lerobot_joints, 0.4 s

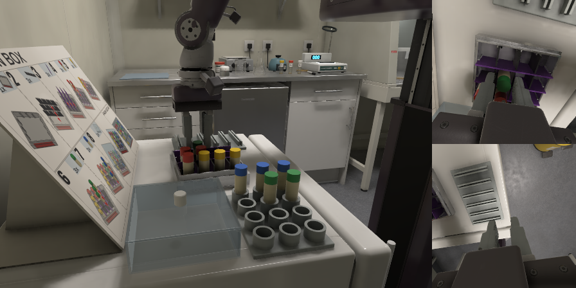R joints 3 36 33 89 0 22 -3, 450 -211 202, 0 0 -100, 1 -100 0, 22. L joints -20 72 23 56 -1 29 -66, 503 29 70, 0 1 -100, -100 -6 0, 31. Torso joints 878. Base. Camera 577 602 276, -18 -92 -34, -98 20 0
{"right_j1.pos": 3.1, "right_j2.pos": 35.9, "right_j3.pos": 33.4, "right_j4.pos": 88.7, "right_j5.pos": -0.3, "right_j6.pos": 21.8, "right_j7.pos": -3.1, "right_grip.pos": 24, "left_j1.pos": -20.0, "left_j2.pos": 71.8, "left_j3.pos": 22.7, "left_j4.pos": 56.2, "left_j5.pos": -0.7, "left_j6.pos": 29.2, "left_j7.pos": -65.8, "left_grip.pos": 32, "t1.pos": 878.3, "forward.pos": 0.0, "left.pos": 0.0, "turn_left.pos": 0.0}

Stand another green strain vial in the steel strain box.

{"right_j1.pos": 3.1, "right_j2.pos": 35.8, "right_j3.pos": 33.4, "right_j4.pos": 88.7, "right_j5.pos": -0.3, "right_j6.pos": 21.7, "right_j7.pos": -3.1, "right_grip.pos": 24, "left_j1.pos": -19.9, "left_j2.pos": 71.2, "left_j3.pos": 22.8, "left_j4.pos": 56.6, "left_j5.pos": -0.2, "left_j6.pos": 29.3, "left_j7.pos": -66.3, "left_grip.pos": 38, "t1.pos": 878.3, "forward.pos": -0.1, "left.pos": 0.1, "turn_left.pos": 0.0}
